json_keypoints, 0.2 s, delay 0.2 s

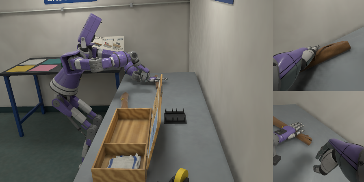R 621 -200 973, -14 5 -99, 99 9 -14, 20, tips 15 29 124, 21 64 125, 4 64 125, -12 65 121. L 728 -17 833, 53 -9 -84, -84 -16 -51, 29, tips 55 -104 74, 27 -143 96, 5 -154 102, -18 -144 99. Base. Camera 794 -2087 1628, -12 92 -37, 99 10 -6
{"right": {"points": [638.1, -206.3, 1091.7, 601.2, -201.6, 975.9, 640.7, -198.0, 970.4], "thumb": [15.3, 29.2, 124.1], "index": [20.7, 64.0, 125.5], "middle": [3.6, 64.5, 125.2], "ring": [-12.4, 65.2, 121.2]}, "left": {"points": [664.5, -6.5, 934.5, 707.4, -20.7, 820.6, 748.7, -12.8, 845.8], "thumb": [55.0, -104.4, 73.7], "index": [26.8, -143.2, 96.5], "middle": [4.5, -153.7, 102.1], "ring": [-18.0, -144.0, 98.7]}, "base": [0.0, 0.0, 0.000]}

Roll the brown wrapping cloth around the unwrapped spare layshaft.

{"right": {"points": [638.9, -206.4, 1091.3, 601.7, -201.6, 975.5, 641.6, -198.0, 969.9], "thumb": [15.1, 28.8, 124.2], "index": [21.5, 64.0, 125.5], "middle": [4.1, 64.8, 125.9], "ring": [-12.5, 64.7, 121.5]}, "left": {"points": [677.8, -5.8, 930.6, 719.3, -19.5, 816.0, 762.3, -11.5, 841.8], "thumb": [55.0, -103.2, 75.6], "index": [26.9, -143.2, 96.5], "middle": [4.6, -153.1, 101.4], "ring": [-17.2, -144.7, 98.0]}, "base": [0.2, 0.0, 0.000]}
